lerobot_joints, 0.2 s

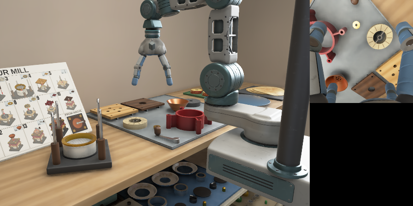R joints -2 -3 -5 110 0 75 7, 522 37 204, 0 0 -100, 100 -2 0, 160, tips 0 -93 157, 93 0 158, 0 93 158, -93 0 157. Torso joints 586. Base. Camera -265 817 397, 68 -69 -26, -71 -70 0
{"j1.pos": -2.4, "j2.pos": -3.1, "j3.pos": -5.4, "j4.pos": 109.9, "j5.pos": -0.5, "j6.pos": 75.5, "j7.pos": 6.9, "grip.pos": 100, "thumb_x.pos": 0.0, "thumb_y.pos": -92.6, "thumb_z.pos": 157.3, "index_x.pos": 92.5, "index_y.pos": 0.0, "index_z.pos": 157.5, "middle_x.pos": 0.0, "middle_y.pos": 92.8, "middle_z.pos": 157.5, "ring_x.pos": -92.7, "ring_y.pos": 0.0, "ring_z.pos": 157.4, "t1.pos": 586.4, "forward.pos": 0.0, "left.pos": 0.0, "turn_left.pos": 0.0}

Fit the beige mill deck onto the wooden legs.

{"j1.pos": -2.4, "j2.pos": -2.9, "j3.pos": 0.2, "j4.pos": 104.3, "j5.pos": -0.5, "j6.pos": 75.6, "j7.pos": 6.7, "grip.pos": 100, "thumb_x.pos": 0.0, "thumb_y.pos": -92.6, "thumb_z.pos": 157.3, "index_x.pos": 92.3, "index_y.pos": 0.0, "index_z.pos": 157.4, "middle_x.pos": 0.0, "middle_y.pos": 93.0, "middle_z.pos": 157.3, "ring_x.pos": -92.5, "ring_y.pos": 0.0, "ring_z.pos": 157.3, "t1.pos": 586.4, "forward.pos": 0.0, "left.pos": 0.0, "turn_left.pos": 0.0}
